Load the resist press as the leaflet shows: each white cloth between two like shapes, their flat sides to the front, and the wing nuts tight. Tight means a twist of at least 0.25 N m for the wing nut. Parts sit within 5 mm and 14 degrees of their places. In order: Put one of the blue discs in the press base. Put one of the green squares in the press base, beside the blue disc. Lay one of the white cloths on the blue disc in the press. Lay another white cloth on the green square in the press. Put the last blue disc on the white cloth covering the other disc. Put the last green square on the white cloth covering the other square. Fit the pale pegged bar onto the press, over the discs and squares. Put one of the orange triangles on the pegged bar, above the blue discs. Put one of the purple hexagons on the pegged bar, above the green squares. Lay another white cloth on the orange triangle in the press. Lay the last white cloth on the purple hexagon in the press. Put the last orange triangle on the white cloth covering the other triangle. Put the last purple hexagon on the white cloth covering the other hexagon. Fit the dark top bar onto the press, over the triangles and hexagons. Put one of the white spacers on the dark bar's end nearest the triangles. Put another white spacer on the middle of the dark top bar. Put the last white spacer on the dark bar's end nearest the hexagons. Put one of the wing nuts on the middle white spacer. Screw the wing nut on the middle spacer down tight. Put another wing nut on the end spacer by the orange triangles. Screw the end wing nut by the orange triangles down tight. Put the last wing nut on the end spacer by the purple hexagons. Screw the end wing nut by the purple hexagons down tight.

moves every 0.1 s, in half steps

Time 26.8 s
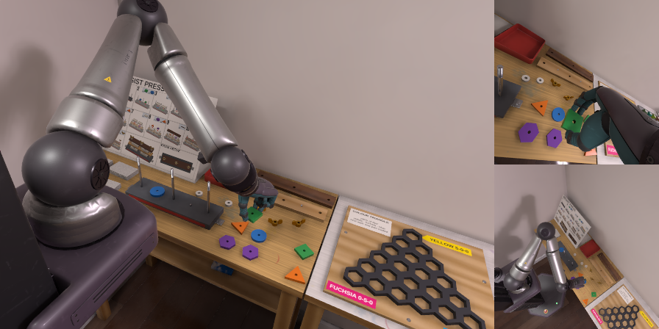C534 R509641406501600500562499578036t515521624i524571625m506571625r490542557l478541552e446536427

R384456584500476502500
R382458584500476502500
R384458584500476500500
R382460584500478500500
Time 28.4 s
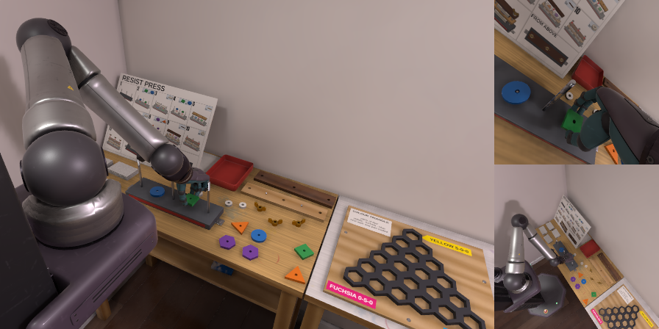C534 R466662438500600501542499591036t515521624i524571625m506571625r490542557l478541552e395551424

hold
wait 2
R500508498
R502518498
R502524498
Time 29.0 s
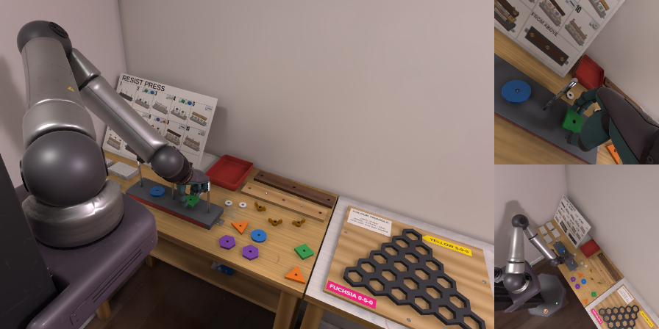C534 R466662438500600501542499591036t515521624i524571625m506571625r490542557l478541552e395553425

R502524498
R502518498
hold
hold
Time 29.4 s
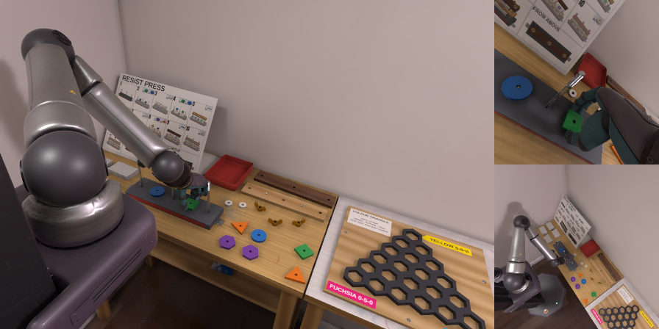C534 R466666438500600501542499591036t515521624i524571625m506571625r490542557l478541552e395557426

hold
R500498498t500505500i500498500m500497500
Rt500502500i500499500m500499500
Rt500499500i500501500m500501500
R502494498t500497500i500503500m500503500
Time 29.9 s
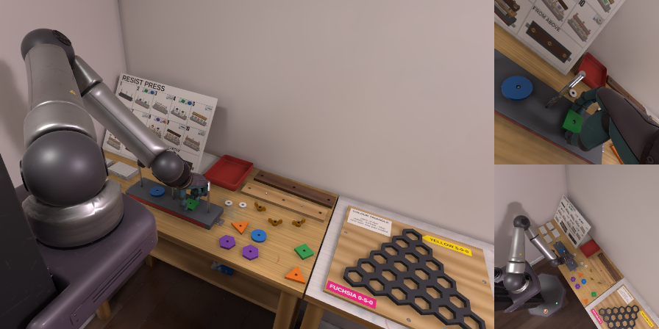C534 R466666438500600501542499591038t515519624i524573625m506573625r490542557l478541552e394557426

R502478498t500495500i500505500m500505500
R500456498t500486500i500515500m500515500r500499504l501498502
R489426506t500488500l501498505
R473402517
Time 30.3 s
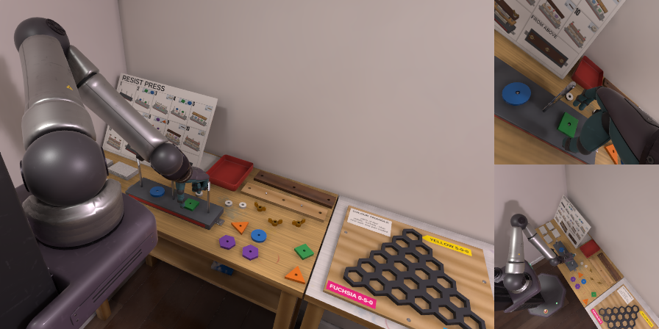C534 R466659439500600501542499591065t515507624i524587625m506587625r490541561l479539555e394551424

R446398535498502500500r500500502e472358410
R422408548r500500502l500500502e467360392
R404426561r500500502e468380388
R395438569500502500500r500500502l500500502e474402395
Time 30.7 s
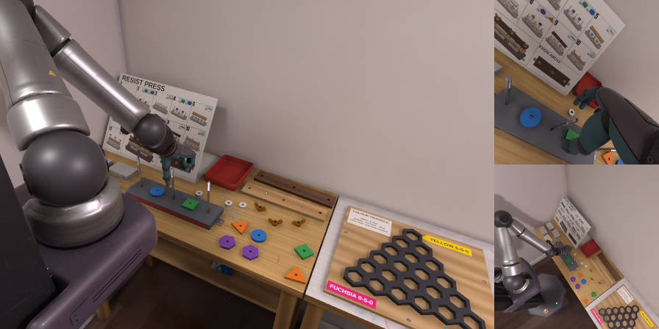C534 R454645447500600500543500590068t515505624i524588625m506588625r490541563l479539558e389530409

R390446572r500500502e486418405
R386448573500502500500r500500502e499428419
R384450573500504500500l500500501
R386450575r500499501
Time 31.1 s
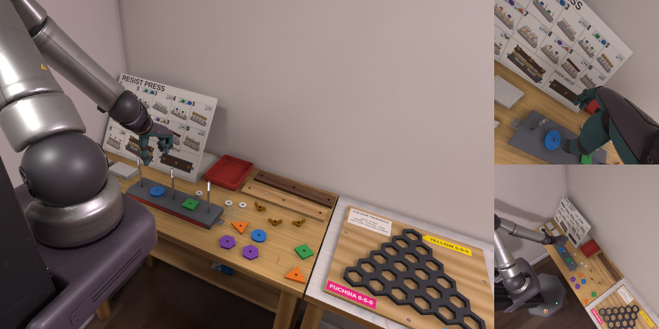C534 R436637459500600500544500590068t515505624i524588625m506588625r490541565l478539559e388517395

R386450575
R388450575502502500500
R386452575502502500500
R386462575e525490505
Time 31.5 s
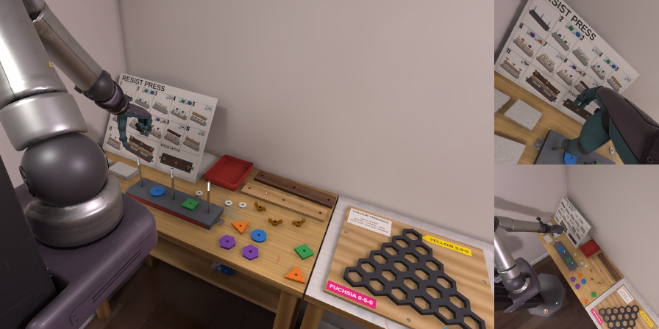C534 R420631469500600500545499589068t515505624i524588625m506588625r490540566l478539560e394510391

R391494570500502500500e503518528
R402534562e479544547
R431580542e452572556
R458614524e429594555
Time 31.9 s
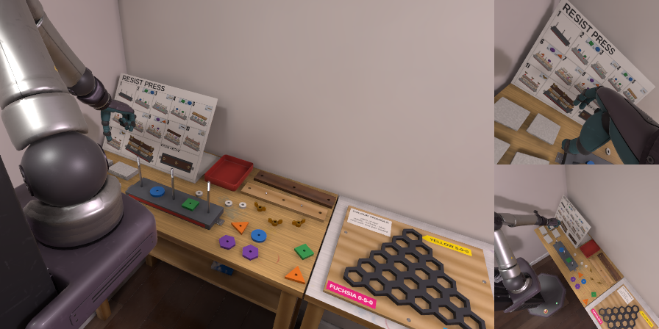C534 R403636481501600500546500589068t515505624i524588625m506588625r490540566l478539560e393515396

R483632509e415612547
R494636501
R502620498
R502596498
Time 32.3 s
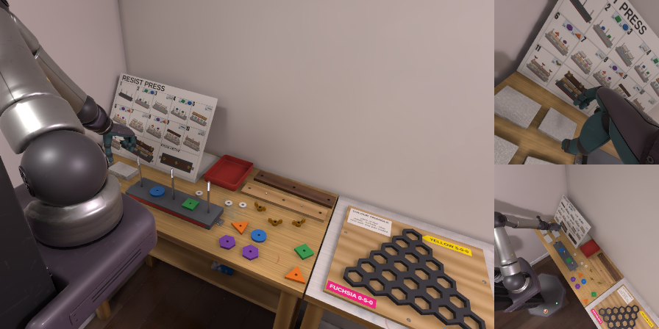C534 R401657482501600500546500589068t515505624i524588625m506588625r490540566l478539560e380532404

R502560498
R502530498
hold
hold
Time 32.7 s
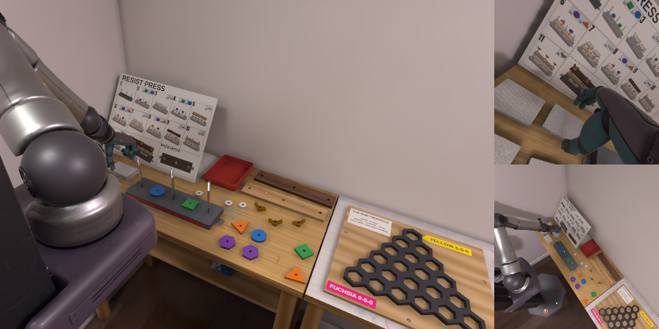C534 R401662482501600500546500589068t515505624i524588625m506588625r490540566l478539560e376540405

hold
R498520498
R496540501
R496552501
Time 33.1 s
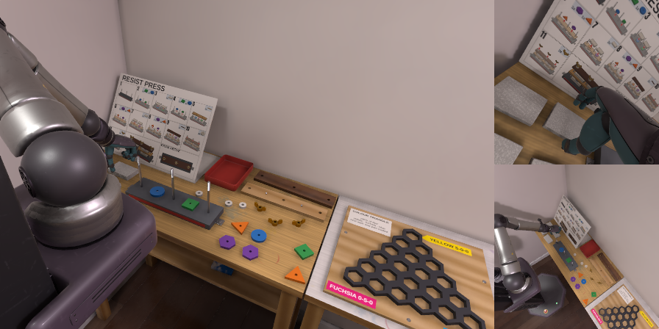C534 R401666482501600500546500589068t515505624i524588625m506588625r490540566l478539560e375542405

R498544500
R500528498
hold
hold
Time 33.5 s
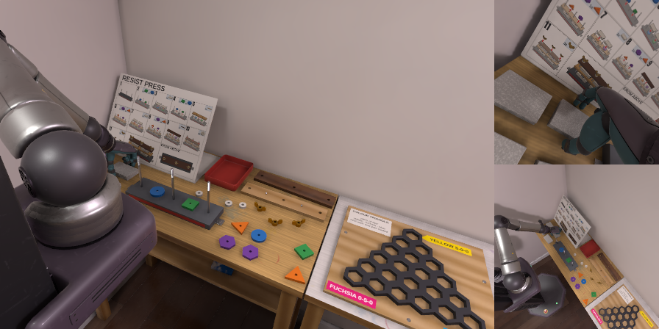C534 R401671482501600500546500589068t515505624i524588625m506588625r490540566l478539560e373548406

hold
hold
Rt500506500i500494500m500494500
Rt500512500i500488500m500488500
Rt500512500i500489500m500489500
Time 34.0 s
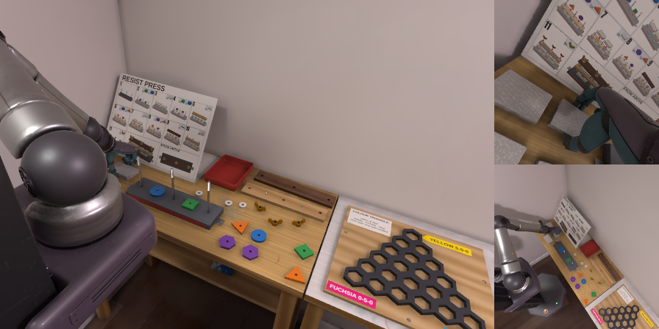C534 R401671482501600500546500589056t515511624i524582625m506582625r490540566l478539560e373549406

Rt500504500i499498500m500499500
Rt501507499i499499500m500499499r500501498l501501498
Rt501510499i499497500m500498499r500500497
R502498498m500496499r500500497l501501497
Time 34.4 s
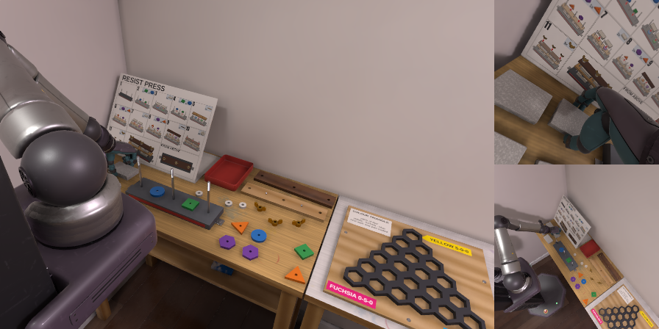C534 R401671482501600500546500589052t515513624i524581626m506581625r490540564l479540558e373549406

Rt500510499i500493499m500494499r500500497
Rr500500497l500500498
Rr500500497l500500498
hold
Rr500501497l500501498
